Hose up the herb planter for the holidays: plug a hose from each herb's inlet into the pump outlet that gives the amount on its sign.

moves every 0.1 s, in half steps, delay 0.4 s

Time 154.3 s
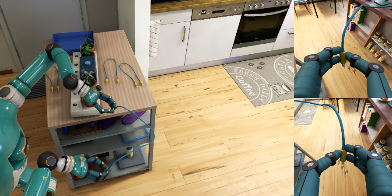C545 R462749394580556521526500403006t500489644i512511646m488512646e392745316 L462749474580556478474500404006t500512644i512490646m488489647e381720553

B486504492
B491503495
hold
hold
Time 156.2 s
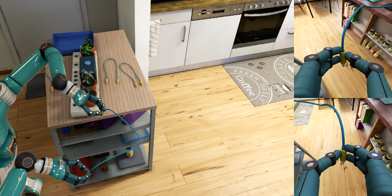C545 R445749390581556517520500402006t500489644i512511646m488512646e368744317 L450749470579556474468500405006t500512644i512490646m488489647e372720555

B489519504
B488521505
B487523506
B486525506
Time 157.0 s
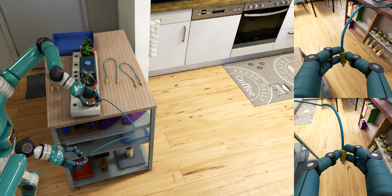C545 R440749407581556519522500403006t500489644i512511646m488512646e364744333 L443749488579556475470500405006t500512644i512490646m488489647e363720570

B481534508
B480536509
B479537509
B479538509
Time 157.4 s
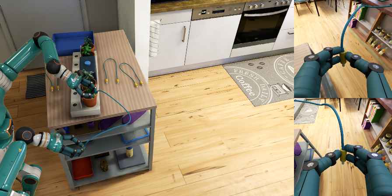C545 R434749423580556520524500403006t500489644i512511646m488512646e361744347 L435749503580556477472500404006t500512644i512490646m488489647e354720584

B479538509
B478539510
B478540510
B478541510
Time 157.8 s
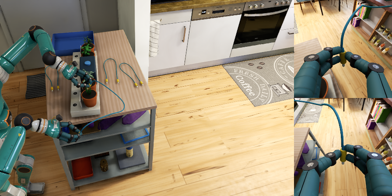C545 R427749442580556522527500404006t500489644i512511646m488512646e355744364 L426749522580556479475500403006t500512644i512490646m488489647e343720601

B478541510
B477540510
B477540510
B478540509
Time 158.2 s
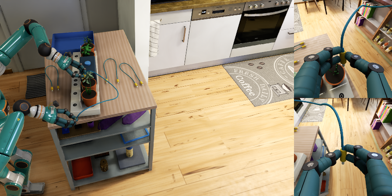C545 R418749463579556525530500404006t500489644i512511646m488512646e349745383 L415749543581556481478500403006t500512644i512490646m488489647e330720619

B479539509
B479538509
B479537509
B479537509
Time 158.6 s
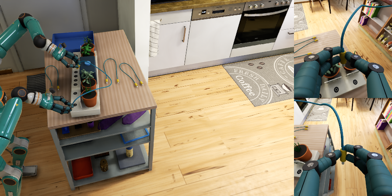C545 R409749484578556527532500405006t500489644i512511646m488512646e342745402 L403749564581556484480500402006t500512644i512490646m488489647e315720638

B480535509
B482534508
B483532508
B483531507
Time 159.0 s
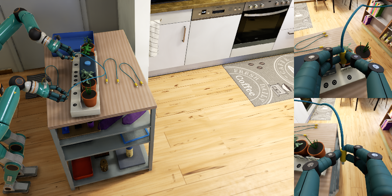C545 R399749504578556529535500406006t500489644i512511646m488512646e335745420 L392749584582556486483500401006t500512644i512490646m488489647e302720655

B484528507
B485526507
B487524506
B488523505
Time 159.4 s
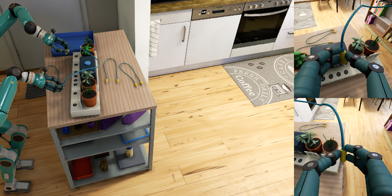C545 R390749522577556531537500407006t500489644i512511646m488512646e328744436 L381749602582556488486500401006t500512644i512490646m488489647e289720670

B489520505
B490517504
B492515504
B493513503
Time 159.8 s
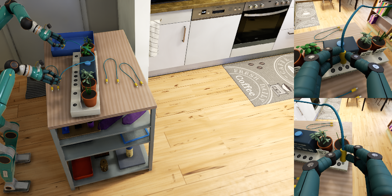C545 R383749535576556532539500408006t500489644i512511646m488512646e322744449 L371749615582556490488500401006t500512644i512490646m488489647e279720682

B495510502
B496507501
B498504501
hold
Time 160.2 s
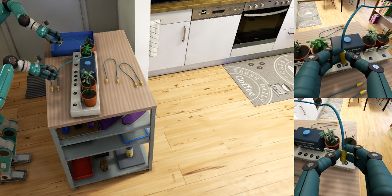C545 R378749544576556533540500409006t500489644i512511646m488512646e318744457 L365749624583556491489500401006t500512644i512490646m488489647e272720690

hold
hold
hold
hold
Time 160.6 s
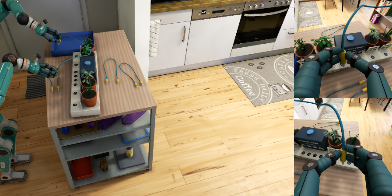C545 R375749548576556534541500409006t500489644i512511646m488512646e316744460 L363749627583556491489500401006t500512644i512490646m488489647e269720693

R506514520501498498500 L510516511499502497500
R515528544502498497500 L522534525499502494500
R526546572501496494500 L534552540500504493500
R531556590504496490500 L542560547500506488500
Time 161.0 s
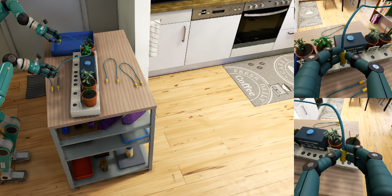C545 R376749548576556534541500409006t500489644i512511646m488512646e316744460 L363749627583556491489500401006t500512644i512490646m488489647e269720693

R532564597504496490500e536550574 L546570552501506487500
R530562599504496490500e531548576 L543574552500506486500
R532562597505494489500e524550576 L537574546499508483500
R529564591505494489500e516552569 L526574537500508481500
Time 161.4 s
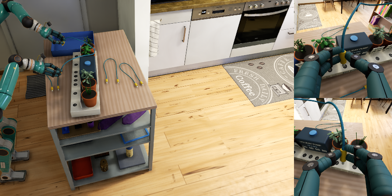C545 R379756559577553536543500410006t500489644i512511646m488512646e321749467 L368757633585552489487500401006t500512644i512490646m488489647e268723695

R517552564505494489500e505544545 L513558525501506484500
R504538535505496489500e497536520 L504540509501506487500
R499530521505496489500 L501528503501506487500e488558511
R498534518504494490500 L499534497500506488500e486588510
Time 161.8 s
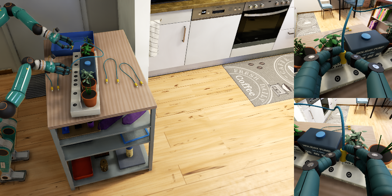C545 R386769581579546541546499411006t500489644i512511646m488512646e328760483 L377773643589542484482501402006t500512644i512490646m488489647e266733698

R500534519504494490500e487548506 L501534503500506488500e479610508
R497538517506494487500e478570505 L498534503500506486500e472630499
R490552513508494484500e469588504 L494544506500506486500e467644489
R488548511507494481500e461588502 L494540506501504484500e464636478
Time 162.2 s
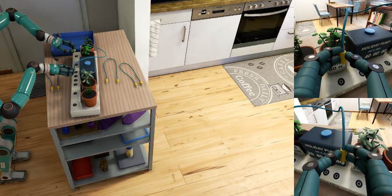C545 R387778589581539545549498413006t500489644i512511646m488512646e328768490 L378782645592533480478503403006t500512644i512490646m488489647e265744700

R488552511506492478500e452594505 L494542506500504481500e462628467
R487566513508492476500e439598507 L495550504499506478500e461624457
R488570511509492477500e434594508 L495554504501506479500e465604455
R494550506506494483500e445570508 L498538503501504484500e477568465
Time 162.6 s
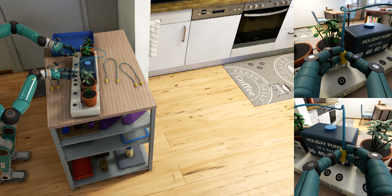C545 R386787593582526550553497415006t500489644i512511646m488512646e322786491 L377790646594523476474506404006t500512644i512490646m488489647e258776699

R497532501502498489500e464542508 L500524500501502491500
L501510498500500496500
R500504500501500498500
hold
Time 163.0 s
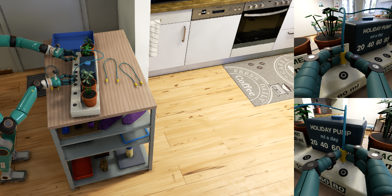C545 R384798595582512556557493418006t500489644i512511646m488512646e312801492 L376799648596511473472509404006t500512644i512490646m488489647e252794692

R500500500
hold
hold
hold
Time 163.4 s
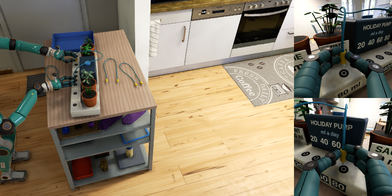C545 R383801595582509556557492418006t500489644i512511646m488512646e307807493 L376801648596508473472510405006t500512644i512490646m488489647e250799689

R499504497 L497508501
R498508496 L494514501
R498512496 L494518501
R499512497 L497516501e494514491
R501512498 L499516502499500502500e495514490
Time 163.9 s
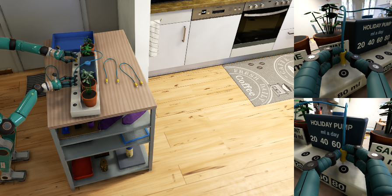C545 R383801595582509556557492418006t500489644i512511646m488512646e307807493 L376801648596508473472510405006t500512644i512490646m488489647e250799689

R500512500 L500512500e496512491
R500510500 L500510500
R500512500e488512504 L500512500
R500512500e484516507 L500512500
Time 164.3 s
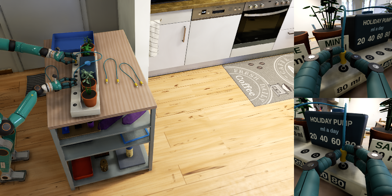C545 R383803594582509556557492418006t500489644i512511646m488512646e306808493 L375805648596508473472510405006t500512644i512490646m488489647e249801688

R500516500e484518507 L500516500500500500500
Re490512505
hold
hold
